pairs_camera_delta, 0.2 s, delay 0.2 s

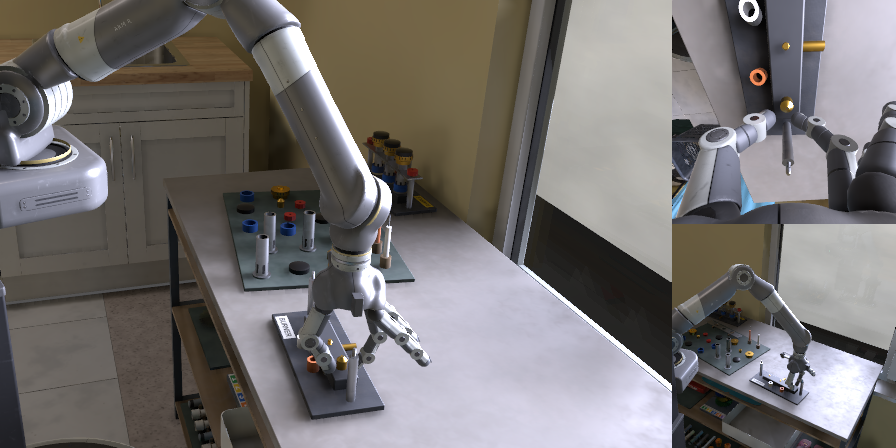R 12 218 1198, -6 91 42, 98 -3 21, 20, tips 0 -24 176, 30 124 157, 0 20 177, -30 125 157. Base. Camera 759, 6 -91 -42

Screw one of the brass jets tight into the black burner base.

position x=-2 y=-6 z=+18 rotation rx=+0.7 ry=-9.0 rz=-4.1 grip=+2 thumb thumb_x=+0 thumb_y=+0 thumb_z=+0 index index_x=+0 index_y=+0 index_z=+0 middle middle_x=+0 middle_y=+2 middle_z=+0 ring ring_x=+0 ring_y=+0 ring_z=+0 | base forward=+0 left=+0 turn_left=+0.0
